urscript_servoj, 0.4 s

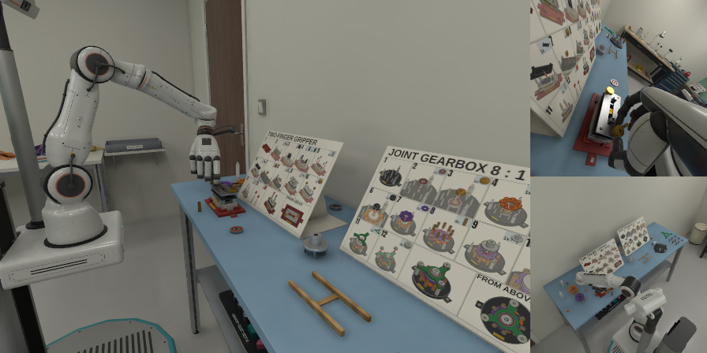R joints -18 13 105 -64 105 98, 511 10 72, -4 -3 -100, -26 -96 4, 14, tips 21 40 155, 31 88 157, 9 63 99, -14 59 88, -30 57 79. Torso joints 417. Base. Camera 232 -1001 387, 43 86 -26, 89 -45 -1
servoj([-0.3077, 0.2348, 1.8388, -1.1220, 1.8351, 1.7145])
rq_move(229)
set_thumb([0.021, 0.040, 0.155])
set_index([0.031, 0.088, 0.157])
set_middle([0.009, 0.063, 0.099])
set_ring([-0.014, 0.059, 0.088])
set_little([-0.030, 0.057, 0.079])
set_torso([0.417])
set_base([0.000, 0.000, 0.0000])

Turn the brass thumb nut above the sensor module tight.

rq_move(255)
set_thumb([0.013, 0.052, 0.153])
set_index([0.037, 0.076, 0.155])
set_little([-0.030, 0.058, 0.079])
set_base([0.000, 0.000, 0.0002])
